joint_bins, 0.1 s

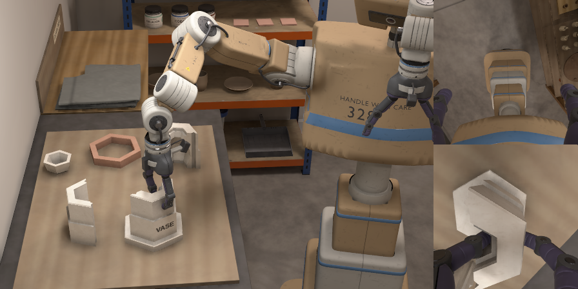R joints -42 135 20 76 -66 37 64, 400 -534 134, -1 -1 -100, 70 71 -1, 30, tips 0 -24 145, 0 23 146. L joints 160 -18 -133 67 -40 84 -81, 347 5 351, 0 0 -100, 0 -100 0, 126, tips 0 75 146, 0 -74 147. Torso joints 506. Base. Camera 1648 -190 1122, -83 -14 -54, -17 99 1

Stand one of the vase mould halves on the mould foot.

127 128 128 128 129 128 128 33 128 112 136 128 149 141 128 128 128 128 128 128 128 255 128 128 128 128 128 128 128 128 128 128
